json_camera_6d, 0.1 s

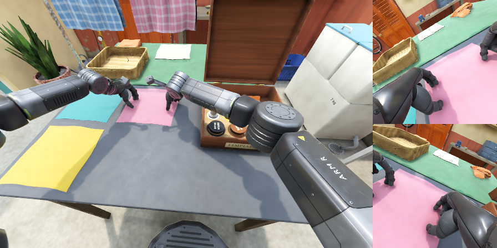R -86 -96 697, -27 61 75, 7 -76 65, 26, tips 15 19 124, 15 75 125, 7 44 74, -10 40 66, -21 39 59. L -260 -110 709, 20 62 76, -8 79 -61, 42, tips 14 -18 124, 24 -75 125, 6 -75 125, -10 -40 66, -21 -39 60. Base. Head 5 42. Camera 1284, -1 -65 -76
{"right": {"position": [-0.086, -0.096, 0.697], "rotation": [-0.959, -0.231, -0.163, 0.073, -0.760, 0.646], "gripper": 0.026, "thumb": [0.015, 0.019, 0.124], "index": [0.015, 0.075, 0.125], "middle": [0.007, 0.044, 0.074], "ring": [-0.010, 0.040, 0.066], "little": [-0.021, 0.039, 0.059]}, "left": {"position": [-0.260, -0.110, 0.709], "rotation": [0.976, -0.062, -0.209, -0.081, 0.786, -0.613], "gripper": 0.042, "thumb": [0.014, -0.018, 0.124], "index": [0.024, -0.075, 0.125], "middle": [0.006, -0.075, 0.125], "ring": [-0.010, -0.040, 0.066], "little": [-0.021, -0.039, 0.060]}, "base": [0.000, 0.000, 0.000], "head": [0.086, 0.735]}

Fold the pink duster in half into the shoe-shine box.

{"right": {"position": [-0.086, -0.095, 0.699], "rotation": [-0.959, -0.232, -0.161, 0.074, -0.758, 0.648], "gripper": 0.026, "thumb": [0.015, 0.018, 0.124], "index": [0.015, 0.074, 0.125], "middle": [0.007, 0.044, 0.074], "ring": [-0.010, 0.040, 0.066], "little": [-0.021, 0.039, 0.059]}, "left": {"position": [-0.261, -0.106, 0.714], "rotation": [0.976, -0.062, -0.207, -0.081, 0.784, -0.615], "gripper": 0.041, "thumb": [0.015, -0.019, 0.124], "index": [0.024, -0.074, 0.125], "middle": [0.006, -0.075, 0.125], "ring": [-0.010, -0.040, 0.066], "little": [-0.021, -0.039, 0.060]}, "base": [0.000, 0.000, 0.000], "head": [0.087, 0.735]}
